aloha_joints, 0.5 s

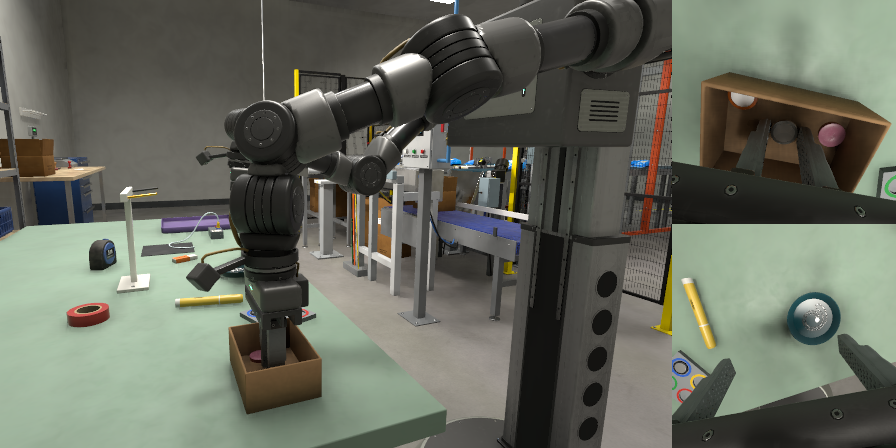R joints 43 -6 -5 73 -7 -111 20, 657 -170 133, 10 -1 -100, -10 -99 0, 110. L joints 78 7 -119 29 -63 20 123, 662 252 19, 0 0 -100, 5 -100 0, 30. Torso joints 797. Camera 746 738 293, -32 -93 -18, -95 33 1
[1.361, 0.115, -2.081, 0.504, -1.108, 0.341, 2.150, 0.27, 0.755, -0.111, -0.090, 1.273, -0.116, -1.941, 0.348, 1.00, 0.797]

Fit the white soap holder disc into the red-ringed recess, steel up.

[1.401, 0.164, -2.016, 0.613, -1.150, 0.274, 2.171, 0.22, 0.754, -0.111, -0.090, 1.275, -0.116, -1.942, 0.349, 1.00, 0.797]
